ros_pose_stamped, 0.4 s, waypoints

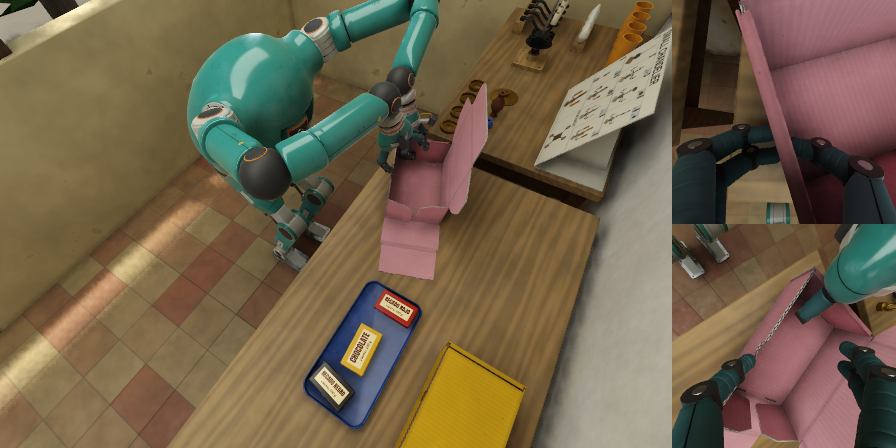R 502 4 111, 15 29 -95, 49 81 33, 92, tips 0 -41 149, 12 68 146, -12 68 146. L 504 118 26, 36 -5 -93, -1 -100 5, 8, tips 0 12 129, 12 -16 131, -12 -9 130. Base. Camera 715 -604 785, -32 43 -84, 85 52 -6
right_pose: {position: {x: 0.5017, y: 0.0038, z: 0.1112}, orientation: {x: 0.261, y: 0.951, z: 0.161, w: 0.034}}
right_gripper: {position: 0.0918}
right_thumb: {thumb_x: 0.0000, thumb_y: -0.0411, thumb_z: 0.1490}
right_index: {index_x: 0.0115, index_y: 0.0678, index_z: 0.1465}
right_middle: {middle_x: -0.0115, middle_y: 0.0679, middle_z: 0.1465}
left_pose: {position: {x: 0.5036, y: 0.1178, z: 0.0257}, orientation: {x: 0.983, y: -0.001, z: 0.181, w: 0.024}}
left_gripper: {position: 0.0077}
left_thumb: {thumb_x: 0.0000, thumb_y: 0.0120, thumb_z: 0.1291}
left_index: {index_x: 0.0115, index_y: -0.0164, index_z: 0.1311}
left_middle: {middle_x: -0.0115, middle_y: -0.0093, middle_z: 0.1303}
base: {forward: 0.0000, left: 0.0000, turn_left: 0.000}

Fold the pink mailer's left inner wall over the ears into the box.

right_pose: {position: {x: 0.5106, y: -0.0172, z: 0.1436}, orientation: {x: 0.243, y: 0.954, z: 0.174, w: 0.028}}
right_gripper: {position: 0.1169}
right_thumb: {thumb_x: 0.0000, thumb_y: -0.0675, thumb_z: 0.1455}
right_index: {index_x: 0.0115, index_y: 0.0681, index_z: 0.1463}
right_middle: {middle_x: -0.0115, middle_y: 0.0683, middle_z: 0.1464}
left_pose: {position: {x: 0.5028, y: 0.1168, z: 0.0239}, orientation: {x: 0.983, y: -0.007, z: 0.179, w: 0.025}}
left_gripper: {position: 0.0000}
left_thumb: {thumb_x: 0.0000, thumb_y: 0.0059, thumb_z: 0.1248}
left_index: {index_x: 0.0115, index_y: -0.0072, index_z: 0.1281}
left_middle: {middle_x: -0.0115, middle_y: -0.0043, middle_z: 0.1273}
base: {forward: -0.0003, left: -0.0001, turn_left: 0.000}
